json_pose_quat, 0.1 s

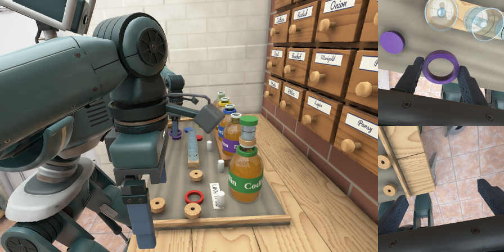R 310 -318 234, 0 0 -100, 0 -100 0, 110. L 295 253 95, -7 0 -100, 0 -100 0, 55. Base. Camera 371 -546 443, -2 93 -38, 100 0 -5
{"right": {"position": [0.310, -0.318, 0.234], "rotation": [0.000, 1.000, 0.000, 0.000], "gripper": 0.110}, "left": {"position": [0.295, 0.253, 0.095], "rotation": [0.001, 0.999, 0.000, -0.033], "gripper": 0.055}, "base": [0.000, 0.000, 0.000]}

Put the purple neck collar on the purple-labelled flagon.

{"right": {"position": [0.310, -0.318, 0.233]}, "left": {"position": [0.327, 0.239, 0.133], "rotation": [0.001, 0.999, 0.000, -0.034], "gripper": 0.051}}
